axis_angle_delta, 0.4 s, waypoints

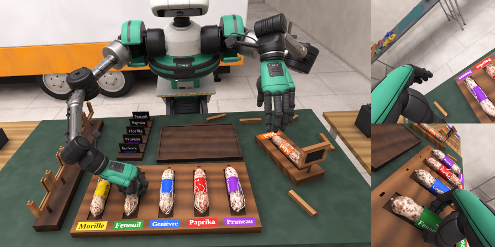R 607 -170 865, 0 9 -100, 1 100 9, 34, tips 15 21 124, 24 69 125, 7 70 125, -10 42 56, -22 41 51. L 580 215 1110, 0 0 -100, -100 1 0, 96, tips 15 12 123, 21 -106 124, 4 -106 125, -13 -107 122, -28 -104 102. Base. Camera 1141 22 1485, -82 -2 -57, 1 100 -5

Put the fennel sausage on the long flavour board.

right position: -0.1 0.0 0.0; rotation: -0.62 -0.03 0.78 0.1; gripper: 4.2; thumb: 0.0 -0.5 0.0; index: 0.0 0.4 0.0; middle: 0.0 0.5 0.0; ring: 0.0 0.0 0.0; little: 0.1 0.0 0.1
left position: 0.0 0.0 0.0
base: 0.0 0.0 0.0
